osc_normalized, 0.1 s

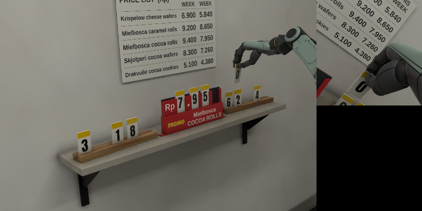R 587 -154 209, 58 2 -81, 81 2 58, 0, tips 22 65 141, 28 80 152, 5 83 151, -16 101 145. Base. Camera -389 1028 428, 77 -59 -23, -61 -79 -6

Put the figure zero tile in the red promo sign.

[0.017, 0.114, 0.004, 0.001, 0.056, 0.000, 1.00, 0.000, 0.000, 0.000, 0.000, 0.000, 0.000, 0.000, 0.000, 0.000, 0.000, 0.000, 0.000, 0.000, 0.000, 0.000]
